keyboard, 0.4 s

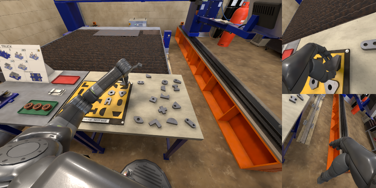R 487 329 86, 0 100 0, 34 0 94, 96, tips 15 -12 123, 21 106 124, 4 106 125, -13 107 122, -28 104 102. L -127 466 552, 1 100 0, 45 0 -89, 35, tips 15 -22 124, 24 -72 126, 7 -72 125, -10 -43 56, -22 -42 50. Base. Head 20 45. Camera 1390, -1 73 68, 100 1 0

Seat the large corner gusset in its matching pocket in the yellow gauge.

L> a4 f19 w6 q11 x15
